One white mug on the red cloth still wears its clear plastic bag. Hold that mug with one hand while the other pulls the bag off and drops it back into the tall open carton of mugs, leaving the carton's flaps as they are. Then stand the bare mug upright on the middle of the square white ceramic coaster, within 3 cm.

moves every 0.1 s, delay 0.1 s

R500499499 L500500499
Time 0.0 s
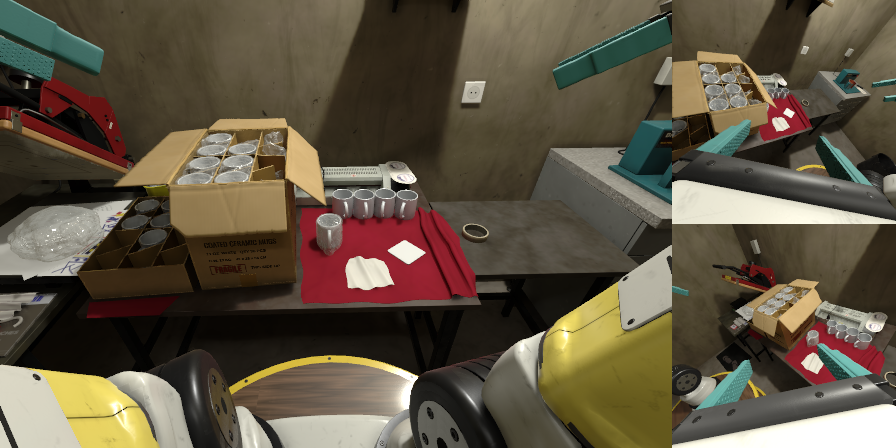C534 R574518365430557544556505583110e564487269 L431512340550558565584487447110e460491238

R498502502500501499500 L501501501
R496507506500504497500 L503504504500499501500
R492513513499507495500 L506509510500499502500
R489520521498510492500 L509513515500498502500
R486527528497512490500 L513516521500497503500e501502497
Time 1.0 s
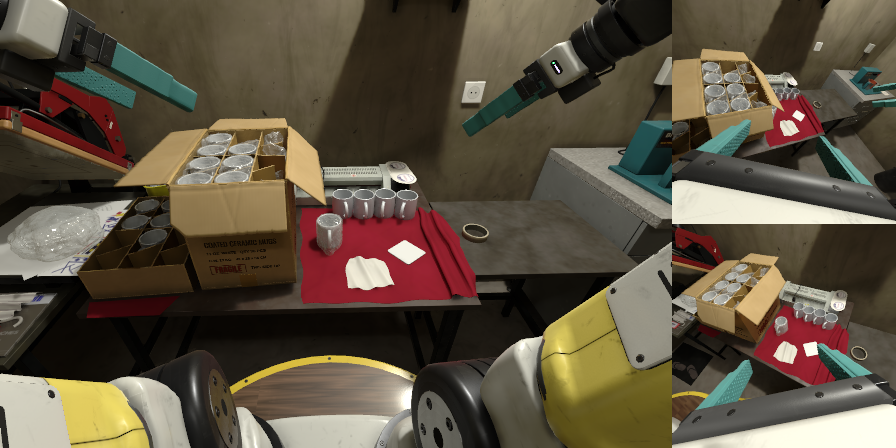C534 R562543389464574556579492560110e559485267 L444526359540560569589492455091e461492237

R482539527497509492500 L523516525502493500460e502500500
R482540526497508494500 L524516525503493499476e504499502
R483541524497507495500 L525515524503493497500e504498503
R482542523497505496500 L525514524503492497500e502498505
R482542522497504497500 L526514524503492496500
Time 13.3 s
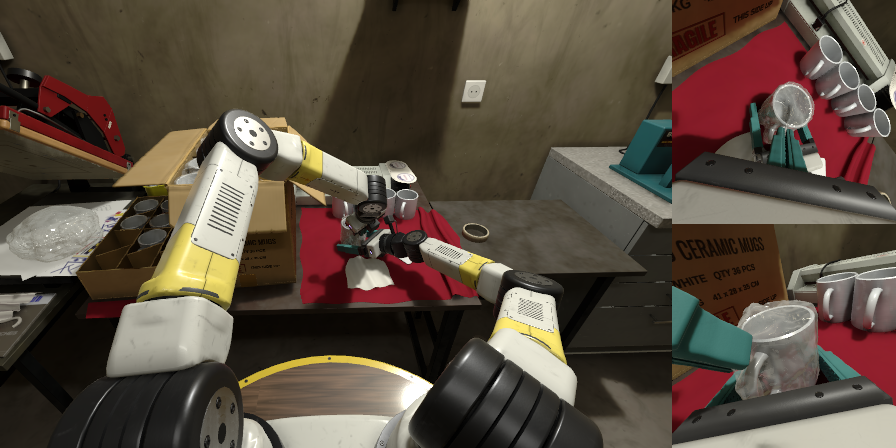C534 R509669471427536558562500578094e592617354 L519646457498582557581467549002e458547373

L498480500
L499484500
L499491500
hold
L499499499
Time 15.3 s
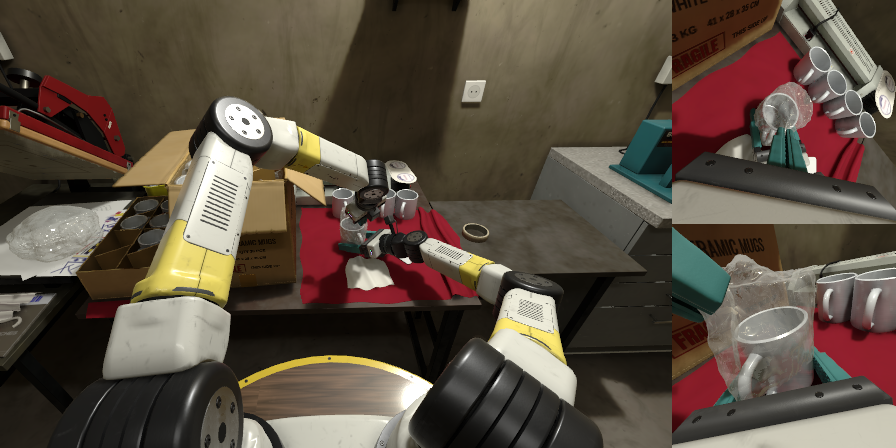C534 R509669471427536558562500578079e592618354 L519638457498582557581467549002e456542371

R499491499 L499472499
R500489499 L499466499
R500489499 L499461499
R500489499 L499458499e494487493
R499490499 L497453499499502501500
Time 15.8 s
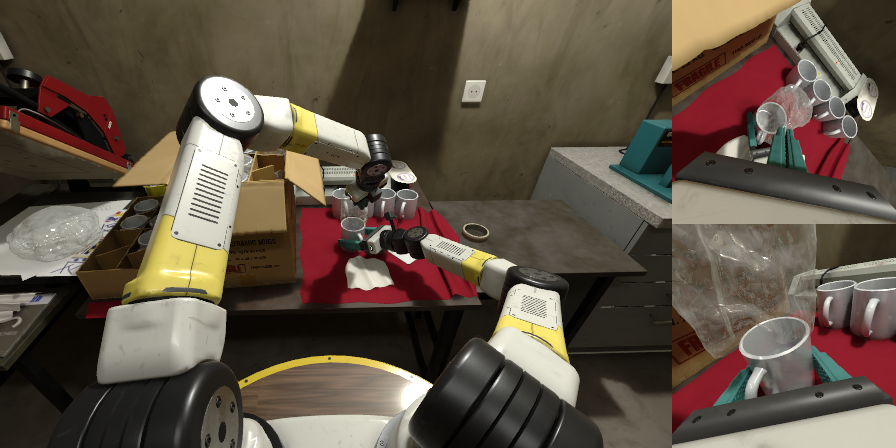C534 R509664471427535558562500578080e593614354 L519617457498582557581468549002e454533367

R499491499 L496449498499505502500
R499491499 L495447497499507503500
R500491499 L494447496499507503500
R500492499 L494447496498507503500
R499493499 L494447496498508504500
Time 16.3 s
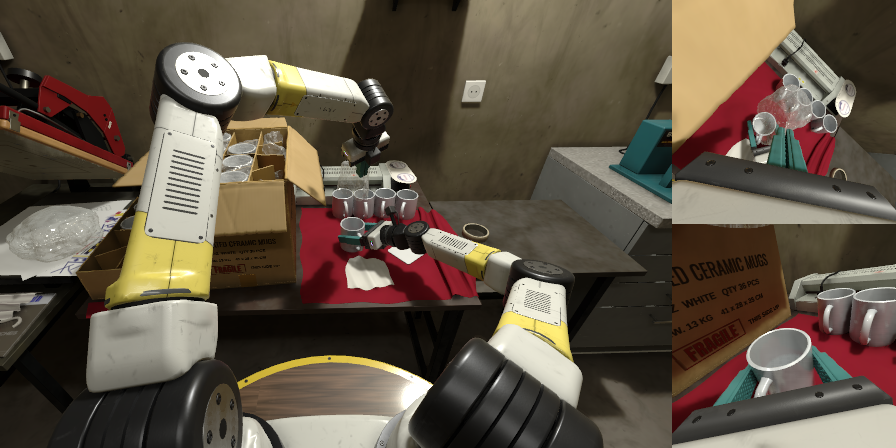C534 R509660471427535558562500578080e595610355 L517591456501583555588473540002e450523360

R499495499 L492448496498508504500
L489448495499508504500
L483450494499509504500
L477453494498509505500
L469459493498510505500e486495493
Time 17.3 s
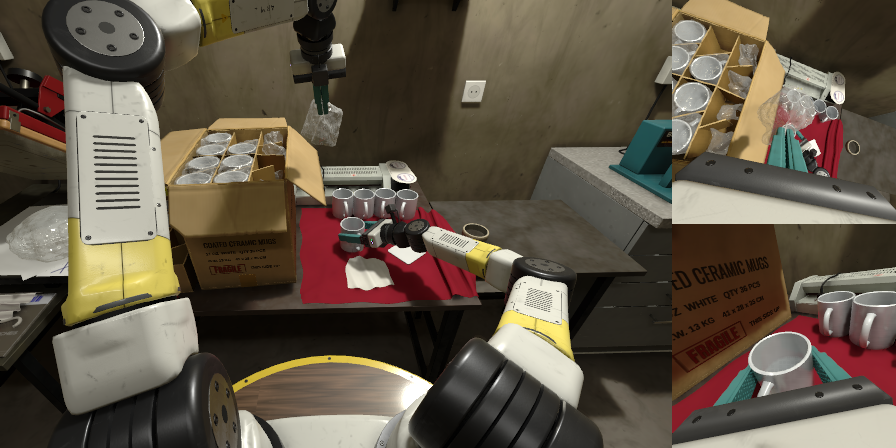C534 R509659471427535558562500578080e595610355 L482552448504588547600492506002e432511346

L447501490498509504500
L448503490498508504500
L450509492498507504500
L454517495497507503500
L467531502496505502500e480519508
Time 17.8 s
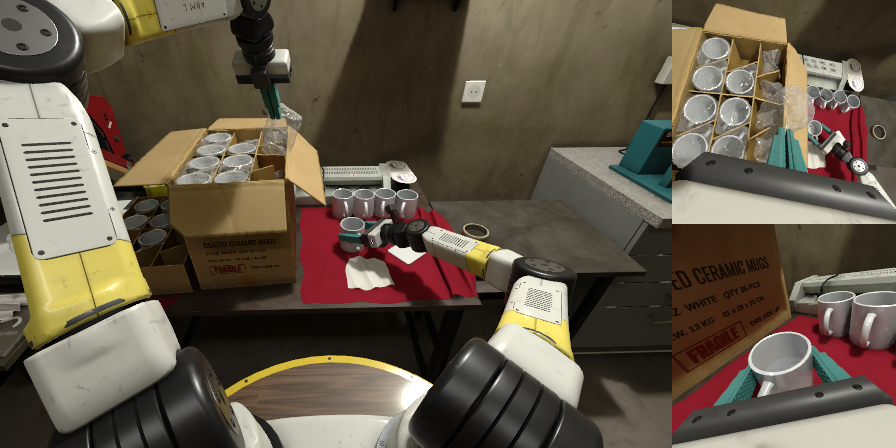C534 R509659471427535558562500578080e595610355 L458556445505590544600499492002e416512338

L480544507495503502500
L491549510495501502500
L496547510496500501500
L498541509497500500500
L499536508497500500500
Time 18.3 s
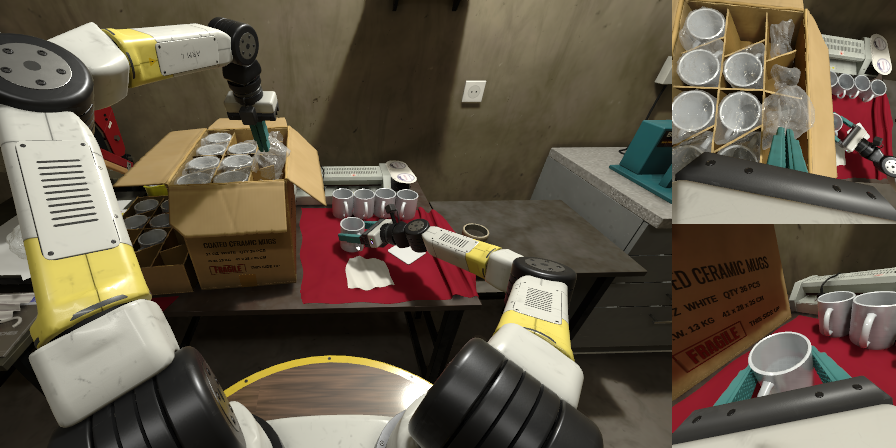C534 R509659471427536558562500578080e595609355 L452581451504593536599500490002e412523346

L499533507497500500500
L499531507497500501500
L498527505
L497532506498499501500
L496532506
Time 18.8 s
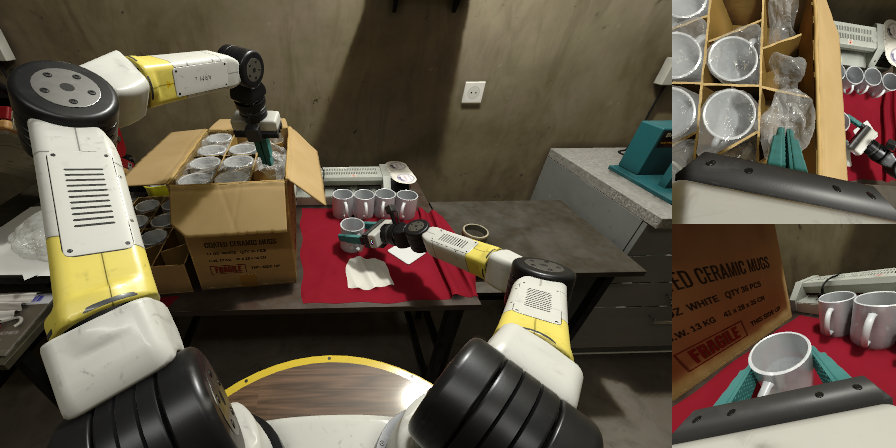C534 R509659472427535558562500578080e595610356 L451595455504595530600499490001e413530353

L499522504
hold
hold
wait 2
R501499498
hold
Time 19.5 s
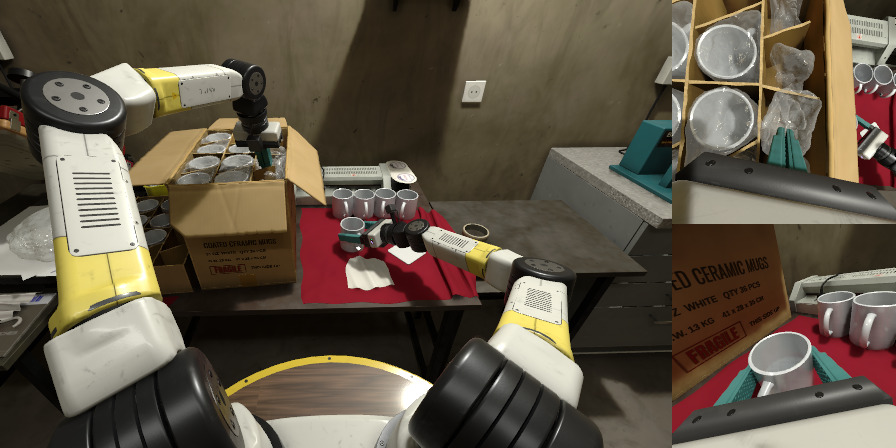C534 R509659471427535558562500578080e595610355 L451596455503595530600500490002e413531353

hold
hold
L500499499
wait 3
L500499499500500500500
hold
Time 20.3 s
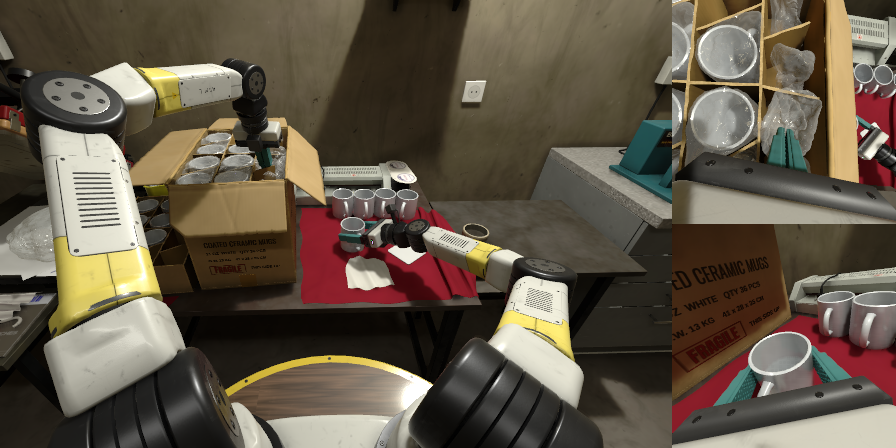C534 R509659471427535558562500578080e595610355 L451596455503595530600500490002e414531353

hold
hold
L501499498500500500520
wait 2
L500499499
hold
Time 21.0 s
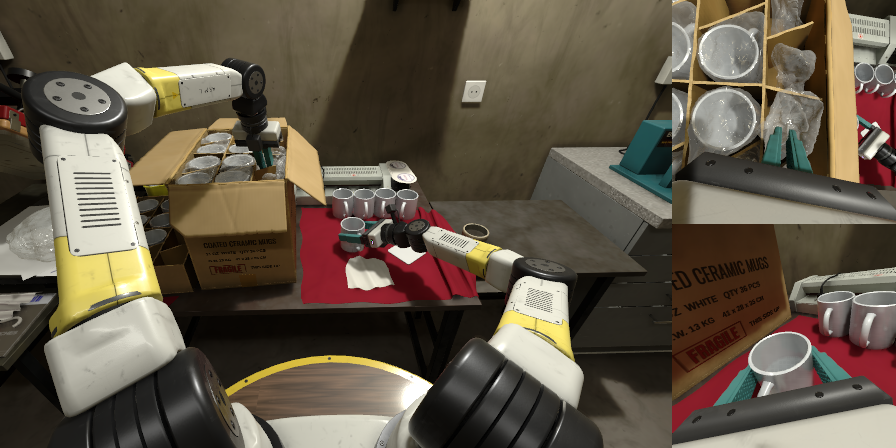C534 R509659471427535558562500578080e596610355 L451596455503595530600500490017e414532353

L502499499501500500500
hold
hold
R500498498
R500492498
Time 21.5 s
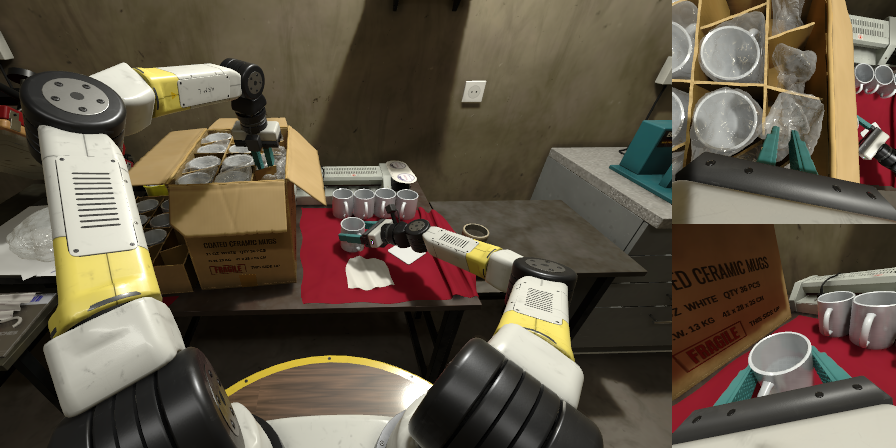C534 R509659471427535558562500578080e596610355 L451596455503595530600500490018e413531353

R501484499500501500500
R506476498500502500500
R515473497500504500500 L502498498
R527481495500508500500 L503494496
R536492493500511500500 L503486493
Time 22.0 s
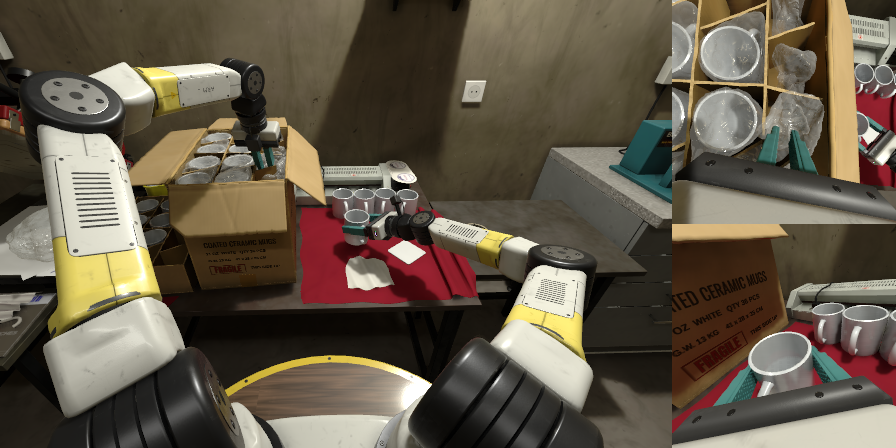C535 R516650470431536563568500574080e603598352 L451596455503595530600500490018e413531352

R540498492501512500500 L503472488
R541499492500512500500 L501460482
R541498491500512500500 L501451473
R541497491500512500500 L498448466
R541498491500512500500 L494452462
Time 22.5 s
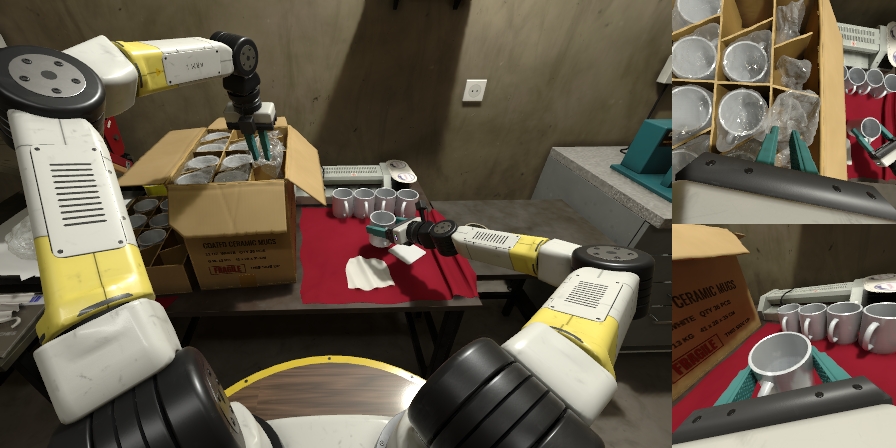C535 R538649465448536577583500556080e614591341 L450578446503595531600500491022e412520344

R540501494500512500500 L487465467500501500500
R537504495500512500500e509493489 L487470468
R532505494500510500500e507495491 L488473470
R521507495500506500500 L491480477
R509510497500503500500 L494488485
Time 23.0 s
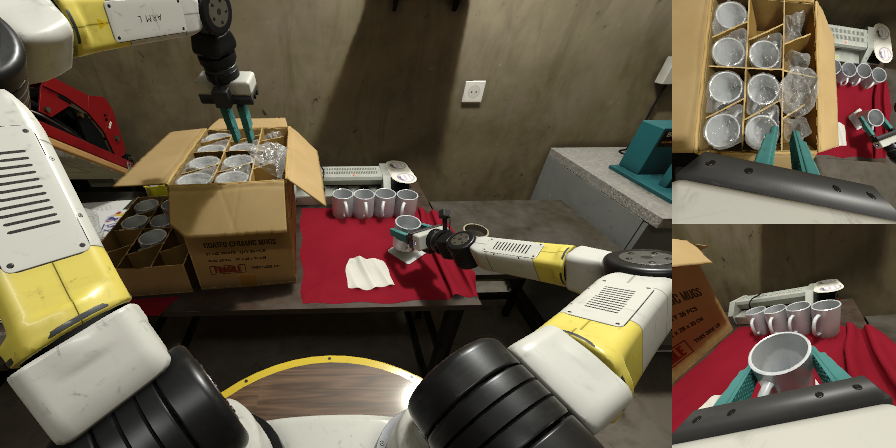C534 R557653463463536586592500539080e619589334 L444562430503595531599500490022e408510328

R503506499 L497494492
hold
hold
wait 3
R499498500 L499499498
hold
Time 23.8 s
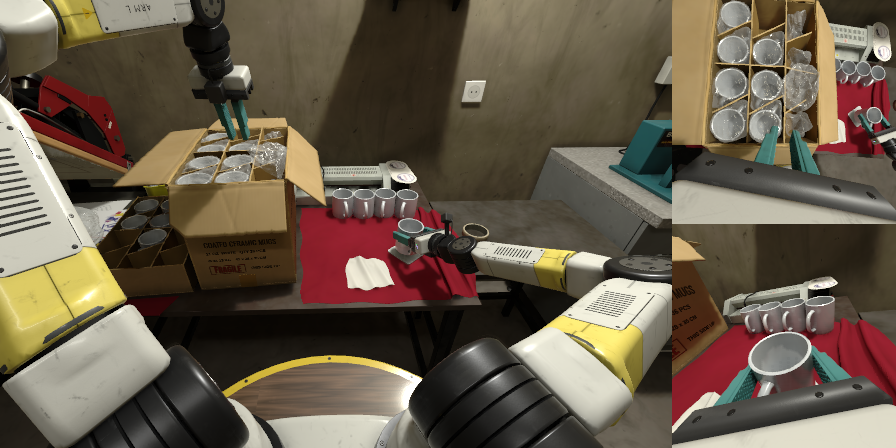C534 R557654463464536586592500538080e619590334 L443561429503595531599500490022e408509327

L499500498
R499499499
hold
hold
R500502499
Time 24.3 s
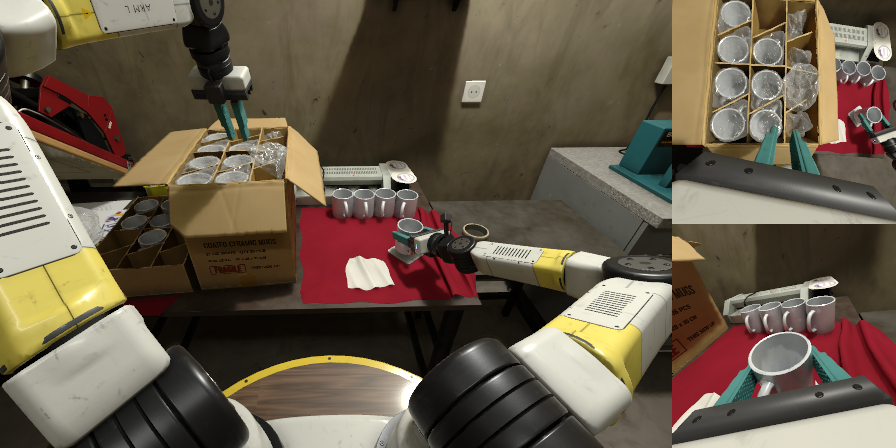C534 R557654463464536586592500538080e619591334 L443561429503595531599500490022e408509327

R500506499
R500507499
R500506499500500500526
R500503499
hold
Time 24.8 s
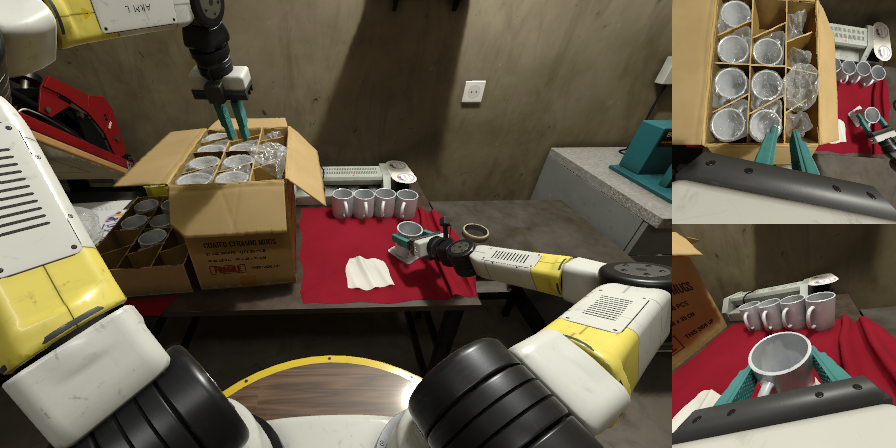C534 R557658463464536586592500539080e618594334 L443561429503595531599500490022e408509327

hold
hold
hold
hold
hold
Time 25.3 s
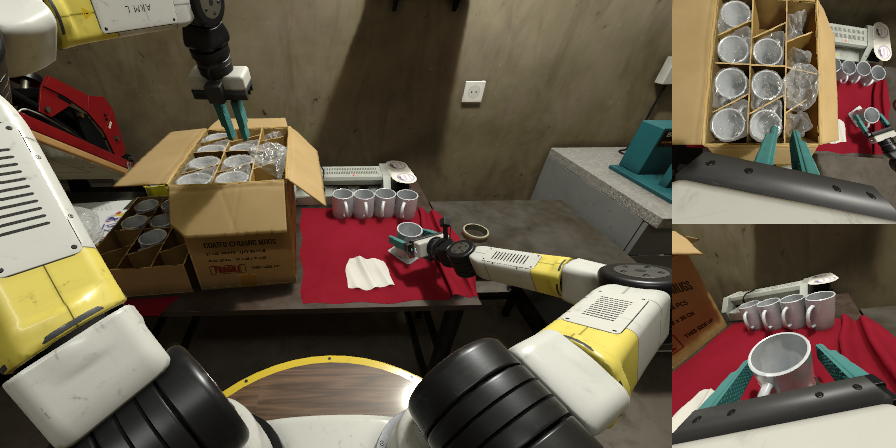C534 R557658463464536586592500539106e618594334 L443561429503595531599500490022e408509327

R500499498
R502497494
R504493488
R508488479
R511483472
R512476469
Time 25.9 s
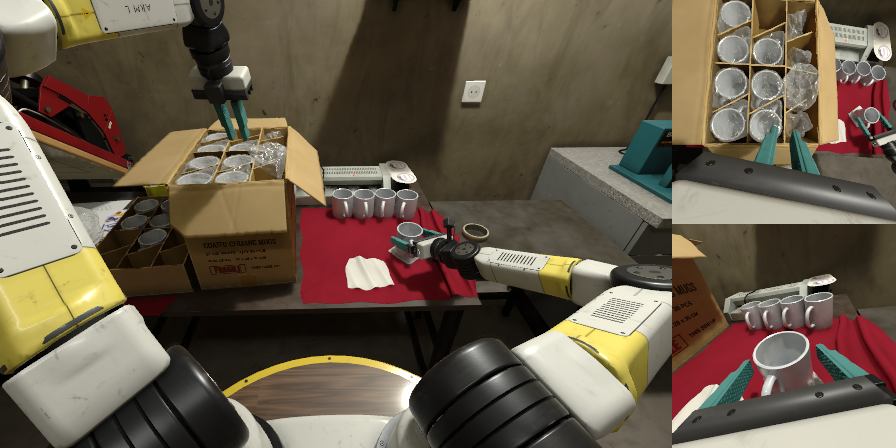C534 R561653455464536586592500538106e623589327 L443561429503595531599500490022e408509327

R512470469
R511466471
R510465473
R509466476e506467478
R508469480
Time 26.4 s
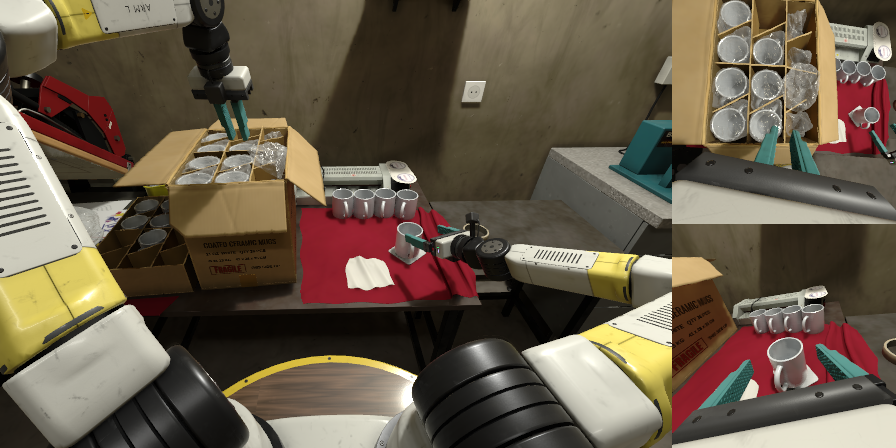C534 R567636440464536586592500538106e629571312 L443561429503595531599500490022e408509327

R505477485
R503485490
R501492494
hold
R500499499
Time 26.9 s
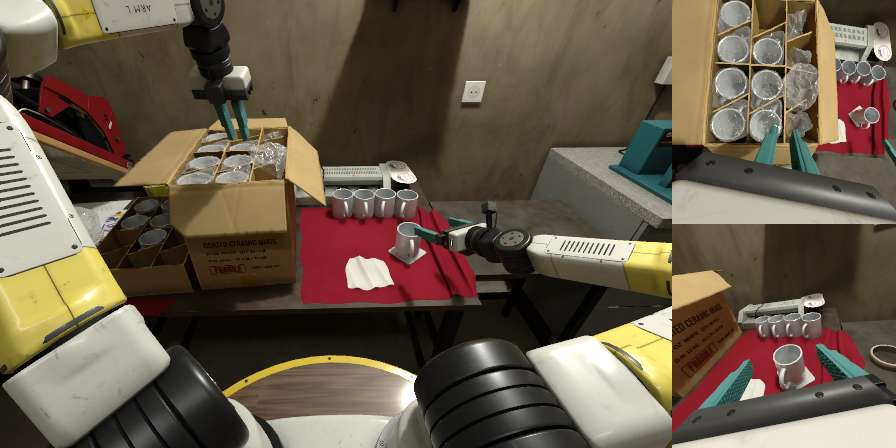C534 R569629435464536586592500538106e630565307 L443561429503595531599500490022e408509327

hold
hold
hold
hold
hold
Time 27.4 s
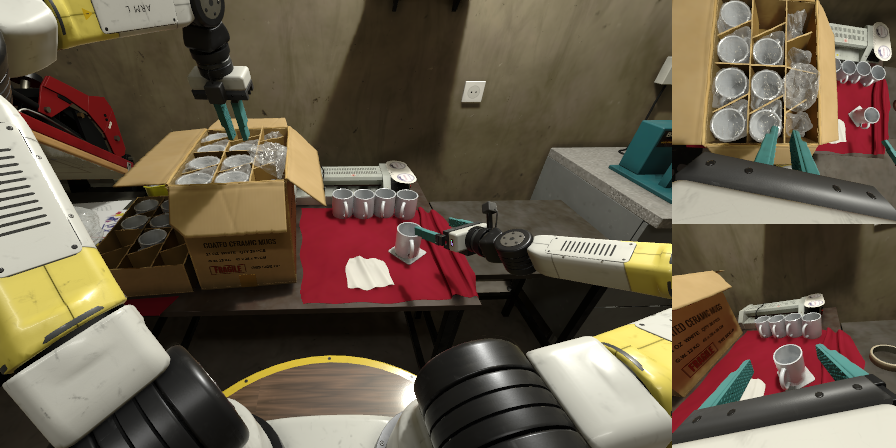C534 R569629435464536586592500539106e630565306 L443561429503595531599500490022e408509327

hold
hold
hold
hold
hold
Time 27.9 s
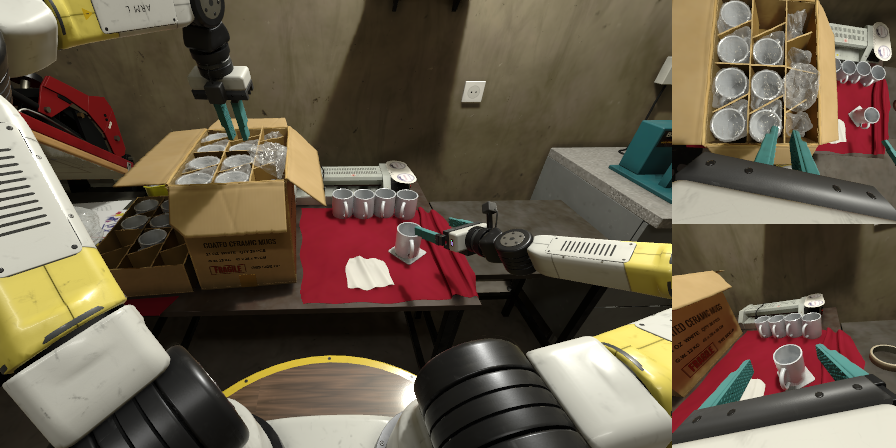C534 R569629435464536586592500539106e630565306 L443561429503595531599500490022e408509327

done
